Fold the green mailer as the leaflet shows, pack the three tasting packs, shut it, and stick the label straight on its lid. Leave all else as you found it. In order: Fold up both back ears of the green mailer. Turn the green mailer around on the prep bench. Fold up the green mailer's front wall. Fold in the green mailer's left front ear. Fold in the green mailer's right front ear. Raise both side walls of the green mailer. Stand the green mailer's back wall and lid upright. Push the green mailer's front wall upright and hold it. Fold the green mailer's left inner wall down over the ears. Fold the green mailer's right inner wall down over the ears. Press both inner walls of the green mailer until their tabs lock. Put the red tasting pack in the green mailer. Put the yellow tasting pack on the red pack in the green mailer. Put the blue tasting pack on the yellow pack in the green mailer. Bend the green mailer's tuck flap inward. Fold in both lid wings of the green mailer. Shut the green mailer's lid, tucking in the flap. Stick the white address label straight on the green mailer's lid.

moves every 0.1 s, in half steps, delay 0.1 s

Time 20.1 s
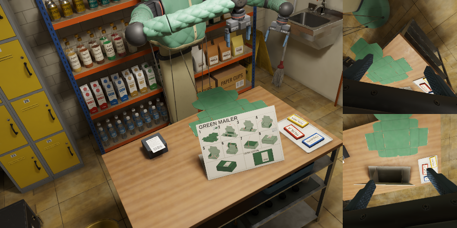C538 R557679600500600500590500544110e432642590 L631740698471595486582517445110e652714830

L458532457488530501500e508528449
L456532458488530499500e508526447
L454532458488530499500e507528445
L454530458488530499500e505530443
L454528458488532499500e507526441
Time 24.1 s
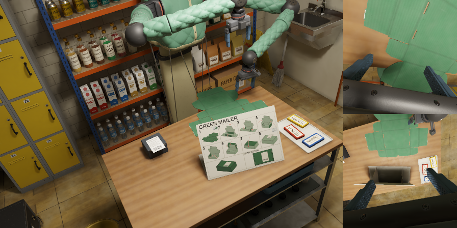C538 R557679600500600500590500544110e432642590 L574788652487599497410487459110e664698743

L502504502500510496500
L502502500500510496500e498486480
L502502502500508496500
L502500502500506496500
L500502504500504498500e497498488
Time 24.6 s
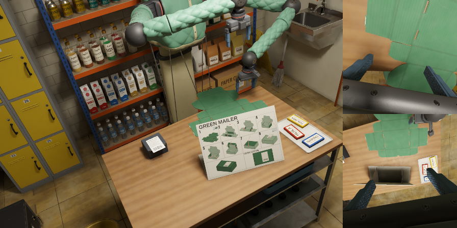C538 R557678600500600500590500544110e432641590 L576789652490600497406490467110e664694740

L500498502500504498500e499492486
L500498500e497496486
hold
hold
hold
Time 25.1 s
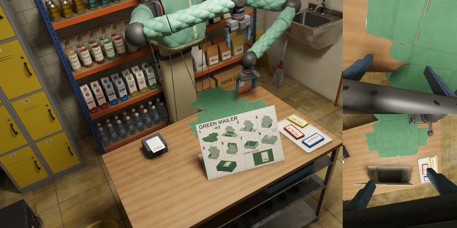C538 R557678600500600500590500544110e432642590 L577790652492600498405491470110e664693739

hold
hold
hold
L496494502
hold
L496496502
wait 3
R496498502
R499500506502502498500
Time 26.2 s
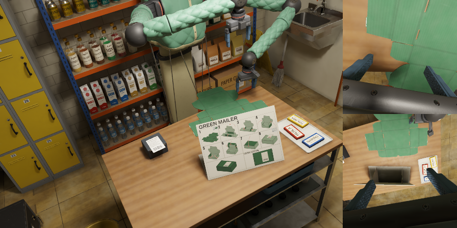C538 R557679600500600500590500544110e432642590 L576790652492600498405491470110e664693739

R501504512506506496500
R503510516510510495500e504514498
R504514522513512493500e502514498
R507516530517516493500e502516498
R509520537521520490500e504518498
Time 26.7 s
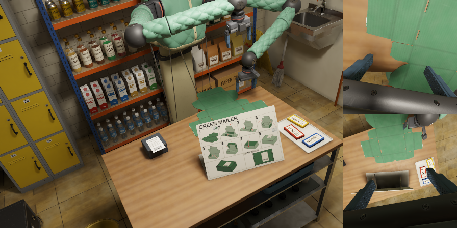C538 R558681604504600508593493537110e431643590 L576790652492600498405491470110e664693739

R513520541525524490500e498524496
R514522547531528489500e500528496
R514520551535532491500e498530496
R517518557539538491500e494530497
R519514559546542494500e492532497
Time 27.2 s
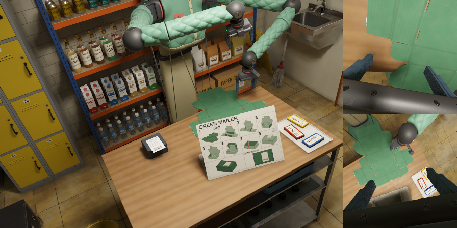C538 R563688615517594531597479508110e428647589 L576790652492600498405491470110e664693739

R519510561552546496500e490536497
R521504558556550499500e484542495
R523498554560554503500e486540497
R524494550565558509500e484542497
R524494542569560512500e480550498
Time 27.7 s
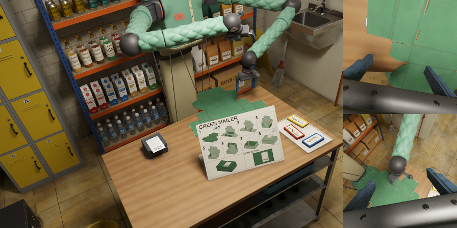C538 R569690630539571559589489455110e422653589 L576790652492600498405491470110e664693739

R525484532576560516500e480542498 Le497496490
R526488520582564521500e478548500
R527488506586564525500e480550500
R525492492591564528500e476548502 Le497504492
R522504476593564532500e474548502
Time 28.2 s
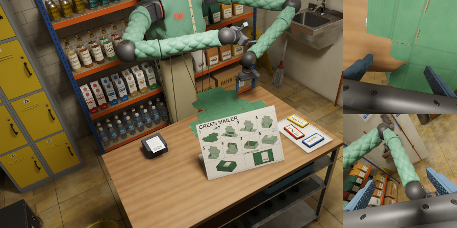C538 R577688635566534567549548427110e415662589 L576790652492600498405491470110e664692739

R519510462597562536500
R512524451600562538500
R505538443600562538500
R497556436602564538500
R486574433600562538500
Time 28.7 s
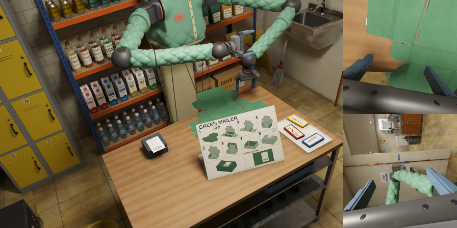C538 R581693625590512543498598478110e407671590 L576790652492600498405491470110e664693739

R474590434600562538500
R463604437600564540500
R451614448596562538500e477532510
R440622457591562536500e479526510
R429628470585564537500e481526510
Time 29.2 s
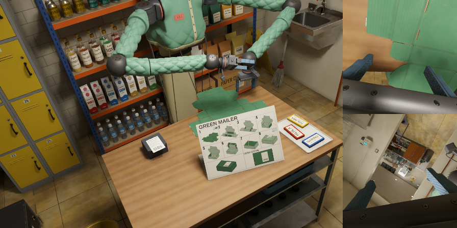C538 R573721607596528499483561578110e397681592 L576789652492600498405491470110e664693739

R418634483581564537500e481522508
R409632494577564538500e481518508
R402626508569562538500e483518507
R397616519563562539500e485516507
R394606529557558537500e487514507
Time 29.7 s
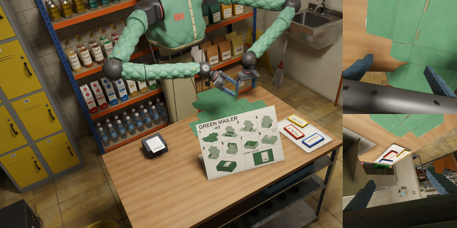C538 R550756604573565481528496596110e389688596 L576790652492600498405491470110e664692739

R395596537553556538500e491514507
R395584543547552538500e491514507
R400572547539548537500e490510505
R408558546533542533500e492510505
R416546545529538532500e494510504
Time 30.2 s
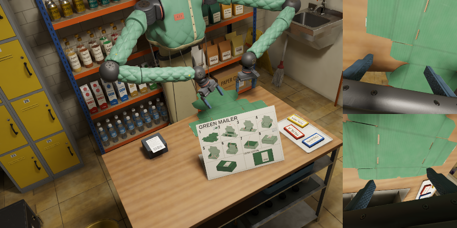C538 R523779615540591488573477564110e383692599 L576790652492600498405491470110e664692739

R421538545525534530500e494510504
R431530540520528526500e496506502
R443522535516524523500
R454514528512518519500
R464508523509514515500
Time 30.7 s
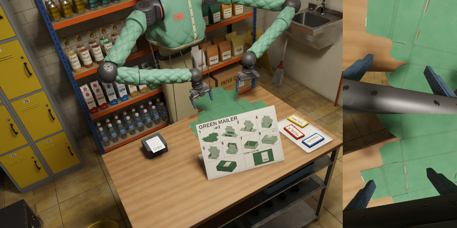C538 R505788625515599499592487537110e379694601 L576790652492600498405491470110e664693739

R473506518507510509500
R485502511504506506500
hold
hold
hold
hold
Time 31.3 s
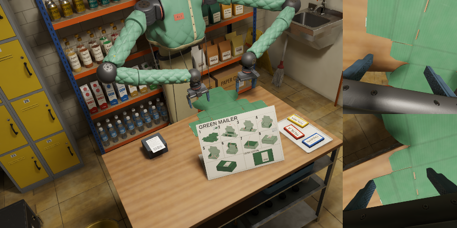C538 R500790628508600503595491530110e378695601 L576790652492600498405491470110e664693739

hold
R500496504
hold
R498496504
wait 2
R500526502500500500480 L498526502498500500480
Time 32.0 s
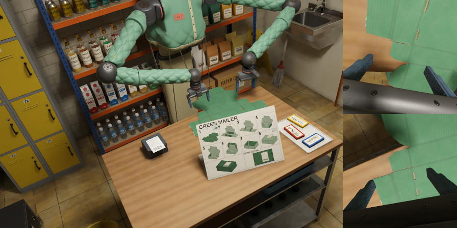C538 R500790628508600503595491530110e378695601 L576790652492600498405491470110e664693739

R498556504500500500460 L498554504498500500460
R498572504e520532500 L498570504
R496570502498500500460 L498568502500500500461
R496568502498500500474 L498568504
R496566504 L497566506
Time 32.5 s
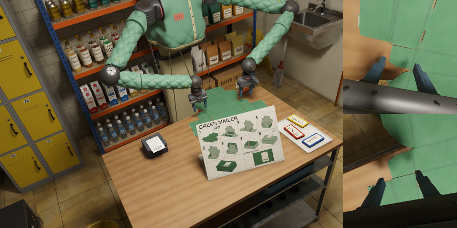C538 R500803628508600503595491530057e381701602 L576803652492600497405491470050e662699738

R498552504 L498550504
R498534502 L498534502
R500516502 L498516500
R502504502 L496506500
R508504505 L490504499
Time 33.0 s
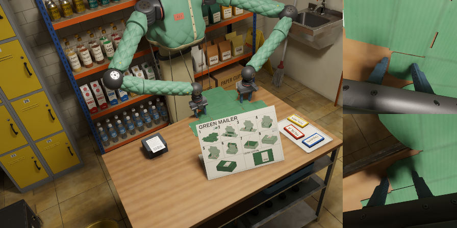C538 R500815629508600502595492530050e383708603 L576815653492600497405491470050e660705736

R515504507e522506494 L486504497
R515502507e520504494 L484502497
R510500505 L490500499
R508496505 L492496499
R508492505 L490492499
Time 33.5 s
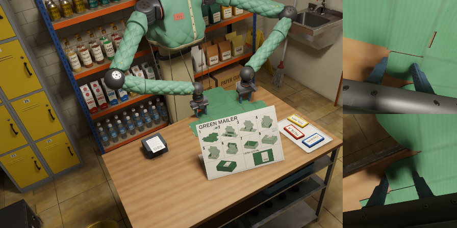C538 R500815629506600502595494530052e385708602 L575815653494600498405493469051e659706735

R510486505 L490484499
R510478505 L488478499
R511474507 L486474499
R513470509 L482472498
R519468510 L478468496
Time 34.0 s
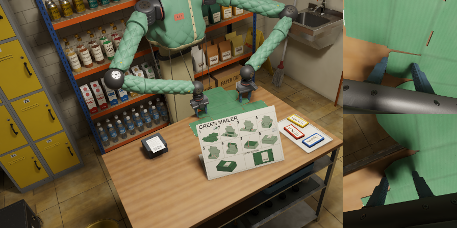C538 R501812629506600502595493530052e385707602 L575812652493600498405493469052e660705735

R525464510 L473464494
R533462513e525490488 L465462491e496490478
R544460516503500492500e531492487 L457464488497502506500e494492472
R554464520503500488500 L445466485495502512500
R560476521505500486496 L438476483495500516496
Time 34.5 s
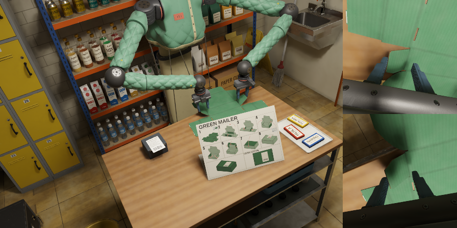C538 R506802631507600502595493530051e388703600 L569802651494600498405493470051e660701731

R566490525507498483500 L432490480494500519500
R566506523506498481500 L434506481493500517500
R558526521506500481485e528534504 L442526483493500517486
R544544516505500484481e517536507 L453542488495500516481
R527550512505500486500e509538511 L469550493495500514500
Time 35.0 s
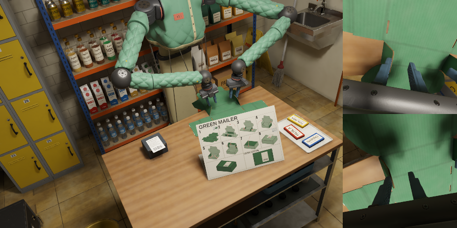C538 R522799636518598506594481530031e397707599 L554798646482598494407481470032e656705725

R521544510503500486496e505534512 L476546496495500512496
R511534509501500492500 L484536501
R505528508 L490528503
R500518504 L496516502
hold
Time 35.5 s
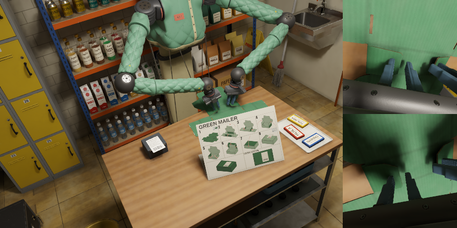C538 R527810637526596508592473529024e398715601 L549810644474596492408473470024e653713726

L500500500
hold
hold
hold
L500498502
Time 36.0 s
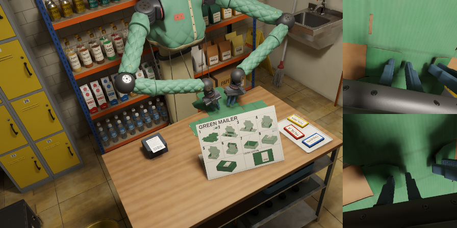C538 R527811637526596508592473529024e398715601 L549811644474596491409473470024e653713726

hold
L500498502
hold
hold
R478456496499500506504 L513466507502500496503
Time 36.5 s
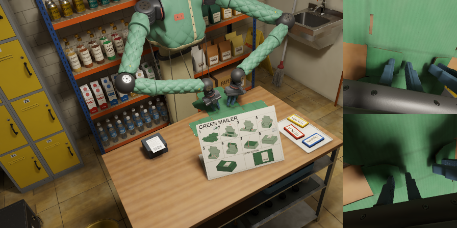C538 R527811637526596508592473529024e398715601 L549811644474596491408473470024e653713726

R455418488495500512508 L525434510503500490507
R436408477493500517500e465430485 L523418510503502486500
R421426469495500516511e453428490 L507424507505502486504
R410448457497500514500 L471450494505500488500
R399468450497500512503 L436476483505500488500
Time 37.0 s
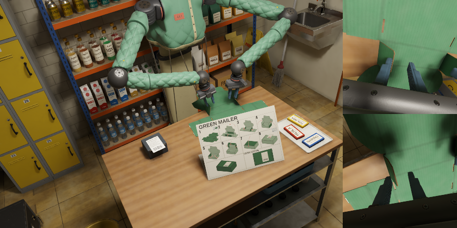C538 R517797633517598505594482530035e389702599 L553799646481598493407480471034e656704725

R397480446497500510500 L418492479505500490500e448510406
R397482444497500510503 L416494477503500492505
R397480446497500510500e424458526 L416496479503500492500
R397480448497500510503e428460530 L418496481501500492500
R399478448497500512500e430464532 L418494481501500492500
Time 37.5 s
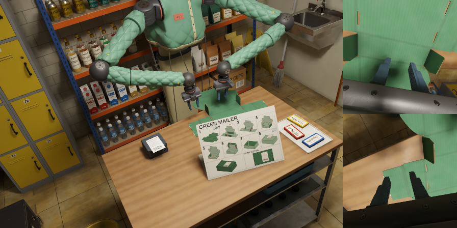C538 R490790620508600502595492530041e366691606 L536794641490599497405490470039e644706704

R406480454497500512500e438468531 L420494481501500492505
R443488471 L420496481503500492500
R481494490 L426496482503500492500
L453498490
L486498497
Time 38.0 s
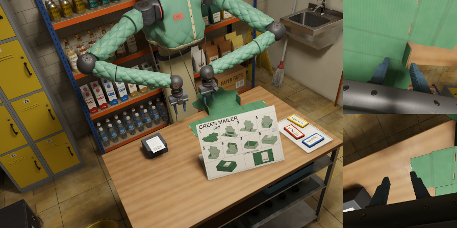C538 R469786608500600500595500530044e352683613 L512793635499600500405499469044e626709685

L500496502498500500500
hold
L500496504
hold
R498498502
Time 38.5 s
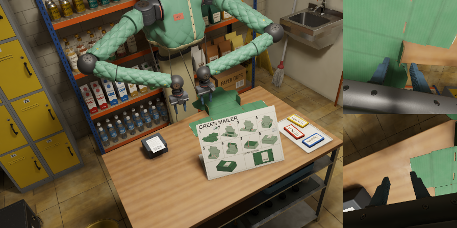C538 R469786608500600500595500530044e352684613 L510793634500600499405500470044e623709683

hold
L502500502
hold
L502498504
hold
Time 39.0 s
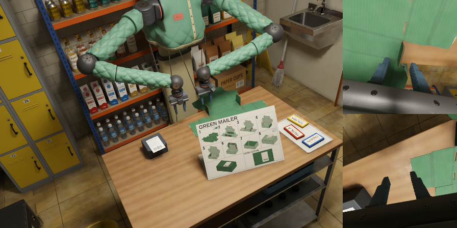C538 R469786608500600500595500530044e352684613 L510793634500600499405500470044e624710683

hold
L500524502500500500493
L500550502500500500486
L500566504
L500560502500500500500
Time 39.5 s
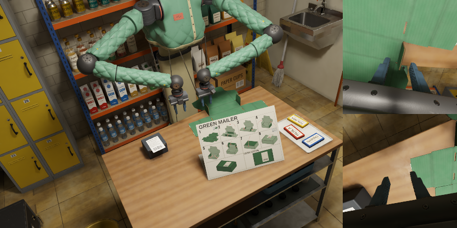C538 R469786608500600500595500530044e352684613 L510798634500600500405500470031e623712683

L500536502
L500510502500500500470
hold
hold
hold
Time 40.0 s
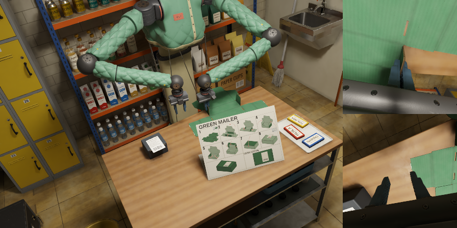C538 R469786608500600500595500530044e352684613 L510807634500600500405500470002e621717684

L500496500500498500500
L495496492500490500500
L491496483500478500500
L487496465500458500500
L486496449500442500500
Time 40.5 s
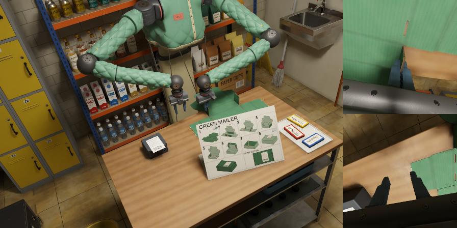C538 R469786608500600500595500530044e352684613 L509807631500600500409500459002e619718683

L491496443500438500500
L499498442498436500500
L510498447498438500500
L520496450498436500500e484518497
L531496457500436500500
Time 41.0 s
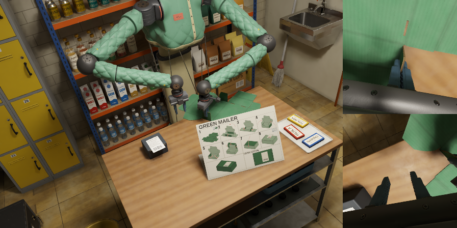C538 R469786608500600500595500530044e352684613 L508807617500600500441500419002e613725682

L537498465500438500500
L544496470500436500500
L550496478498436498500
L557498487498438498500
L564498493500438500500
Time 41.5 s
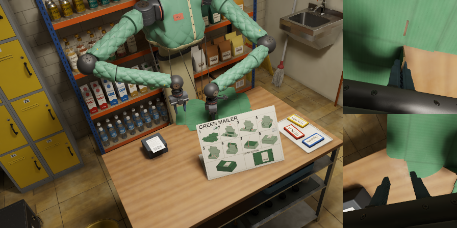C538 R469786608500600500595500530044e352684613 L519807607500600500503500400002e614729686

L570498502500436500500e527512534
L573498510500436500500
L578496518500436500500
L576496524500438500500
L575498530500438498500
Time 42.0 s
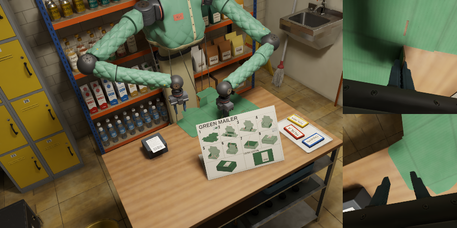C538 R469786608500600500595500530044e352684613 L538807608499600500558501419002e624733698

L577498534500436498500
L574498542500438500500
L574496544500438500500e535508559
L568498546500438500500e531506560
L564498549500438500500
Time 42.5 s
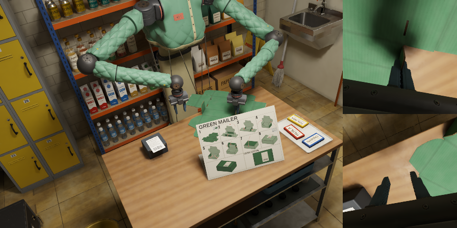C538 R469786608500600500595500530044e352684613 L556807617500600500591500459002e634736715

L559498555500436500500
L553498556500438500500
L543498559500438500500
L535498559502440500500
L524498550502450500500
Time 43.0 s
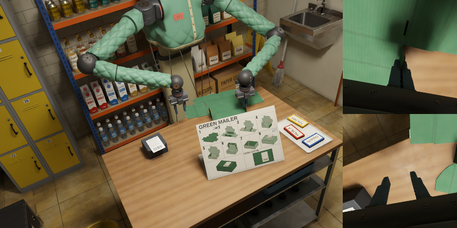C538 R469786608500600500595500530044e352684613 L572807631500600499598500522002e642739735

L515498539500462500500e508504529
L508498521500482500500e505500510
hold
hold
L500498502
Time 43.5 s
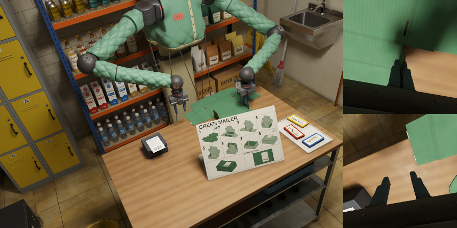C538 R469786608500600500595500530044e352684613 L575806638500600500590500543002e644740743

hold
hold
L500498504
hold
L500496504
L500496504
hold
hold
L500498502500500500524
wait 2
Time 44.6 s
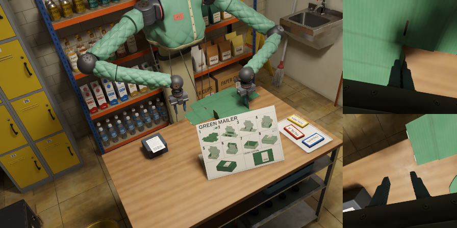C538 R469786608500600500595500530044e352684613 L574806638500600500590500543002e644740743

hold
hold
hold
L498472502
L494428502
